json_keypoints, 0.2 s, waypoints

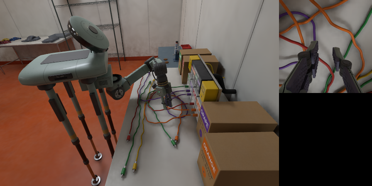R 544 -246 95, 13 -17 -98, -81 -58 -1, 28. Base. Camera 302 -917 682, 9 82 -56, 98 -16 -8
{"arm": {"points": [527.9, -225.5, 212.6, 563.3, -231.9, 95.7, 524.6, -259.6, 95.2]}, "base": [0.0, 0.0, 0.000]}

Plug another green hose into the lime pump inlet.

{"arm": {"points": [490.2, -263.0, 212.1, 523.5, -275.5, 95.1, 481.2, -297.1, 95.0]}, "base": [-0.1, 0.0, 0.000]}
